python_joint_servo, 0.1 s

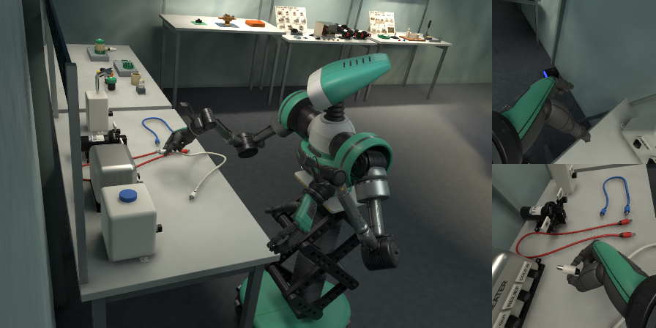R joints 37 30 -14 113 6 -105 123, 582 -303 115, 68 23 -70, 0 -95 -32, 6, tips 14 33 124, 15 62 125, 6 45 63, -10 43 56, -22 42 51. L joints 18 47 23 134 39 -101 105, 480 372 227, 67 -42 -61, -33 -91 26, 96, tips 15 12 123, 21 -106 124, 4 -106 125, -13 -107 122, -28 -104 102. Torso joints 235. Base. Camera 1014 1166 918, -42 -77 -47, -90 41 13
right.servo_j([0.643, 0.532, -0.246, 1.978, 0.103, -1.838, 2.144])
right.gripper.move(0.006)
right.move_thumb(0.014, 0.033, 0.124)
right.move_index(0.015, 0.062, 0.125)
right.move_middle(0.006, 0.045, 0.063)
right.move_ring(-0.010, 0.043, 0.056)
right.move_little(-0.022, 0.042, 0.051)
left.servo_j([0.319, 0.813, 0.399, 2.339, 0.675, -1.757, 1.837])
left.gripper.move(0.096)
left.move_thumb(0.015, 0.012, 0.123)
left.move_index(0.021, -0.106, 0.124)
left.move_middle(0.004, -0.106, 0.125)
left.move_ring(-0.013, -0.107, 0.122)
left.move_little(-0.028, -0.104, 0.102)
torso.move(0.235)
base.move(0.000, 0.000, 0.000)

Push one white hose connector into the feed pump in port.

right.servo_j([0.649, 0.611, -0.145, 1.894, 0.226, -1.815, 2.026])
right.gripper.move(0.000)
right.move_thumb(0.017, 0.050, 0.118)
right.move_index(0.019, 0.045, 0.119)
right.move_ring(-0.010, 0.042, 0.056)
left.servo_j([0.321, 0.814, 0.397, 2.338, 0.675, -1.758, 1.838])
base.move(0.000, 0.000, -0.001)
